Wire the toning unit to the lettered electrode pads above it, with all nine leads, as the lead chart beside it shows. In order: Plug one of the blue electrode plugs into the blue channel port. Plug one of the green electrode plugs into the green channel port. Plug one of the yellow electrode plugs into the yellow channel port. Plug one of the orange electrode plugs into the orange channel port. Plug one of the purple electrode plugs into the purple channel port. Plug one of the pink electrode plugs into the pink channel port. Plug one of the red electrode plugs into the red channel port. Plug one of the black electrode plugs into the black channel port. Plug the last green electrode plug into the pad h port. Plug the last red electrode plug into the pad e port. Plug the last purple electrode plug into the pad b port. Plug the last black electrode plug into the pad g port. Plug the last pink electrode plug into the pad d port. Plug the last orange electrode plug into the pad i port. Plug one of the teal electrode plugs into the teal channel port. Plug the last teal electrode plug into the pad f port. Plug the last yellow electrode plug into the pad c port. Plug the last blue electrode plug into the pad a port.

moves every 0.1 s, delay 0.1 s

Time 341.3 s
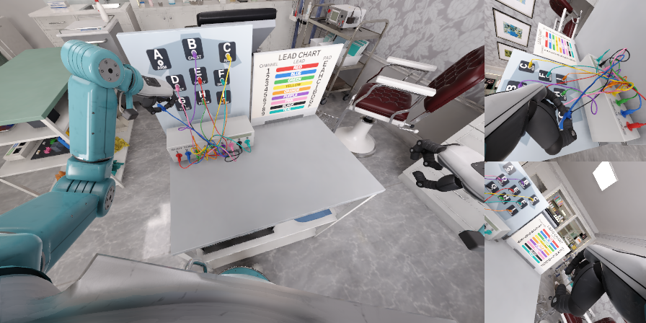C552 R602578308506581559484442580013t518527607i518567607m507543574e596604212 L435577366469590531427499432003t518466606i519443608m507454563e411584293 E509552

L494468546499523499500t502487494i503513491
L493473545499521499500t502485492i502516489
L493482541499517499500t503483491i499517488
L492490535500513500500t503482490
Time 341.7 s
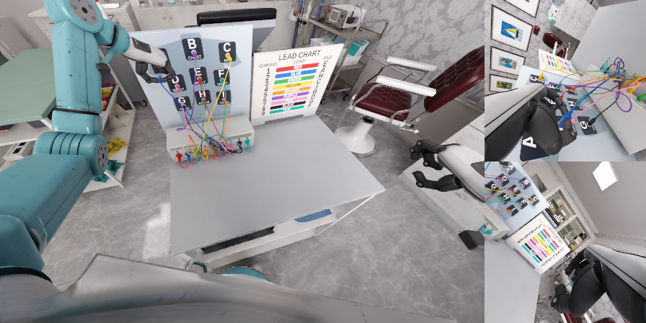C552 R602578308506581559484442580013t518527607i518567607m507543574e596604212 L433564385484591537408500460002t518466606i519443608m507454563e413563307 E509552

L495495522500507500500t502482490
L498498508
L499500501501500501500
hold
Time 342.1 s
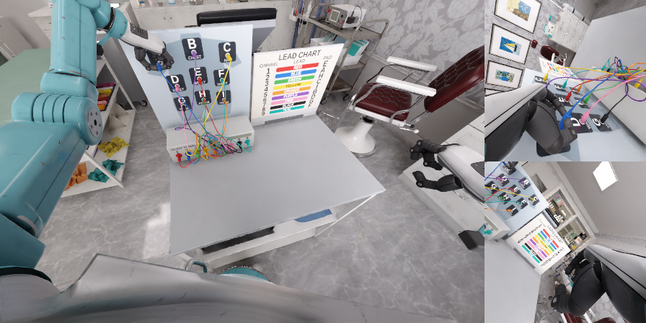C552 R602578308506581559484442580013t518527607i518567607m507543574e596604212 L432561395489592538404500472002t519466606i518443608m507454563e417549312 E509552

hold
hold
hold
hold
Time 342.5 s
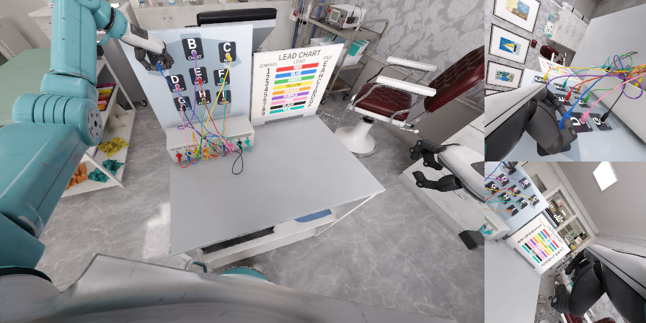C552 R602578308506581559484442580013t518527607i518567607m507543574e596604212 L431561395488591539404500472002t519466606i518443608m507454563e417549311 E509552

hold
hold
hold
hold
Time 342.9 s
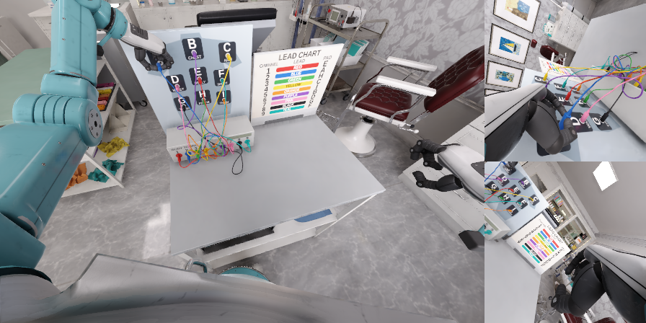C552 R602578308506581559484442580013t518527607i518567607m507543574e596604212 L431561395488591539404500471002t519466606i518443608m507454563e417549311 E509552

hold
hold
L500500500499501500500
L500500502496503499500
